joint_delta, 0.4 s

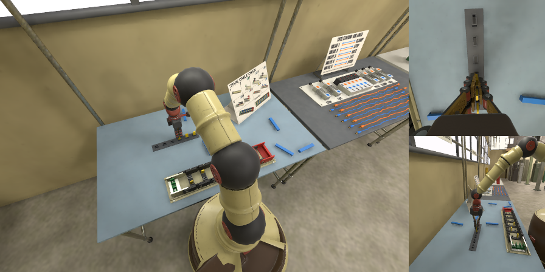R joints 8 26 35 79 0 40 -84, 643 -88 882, 0 0 -100, 97 -24 0, 5. Torso joints 249. Base. Camera 40 147 1731, 47 -35 -81, -59 -81 0

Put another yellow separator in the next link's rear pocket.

R526389493579500539474495 B500500500
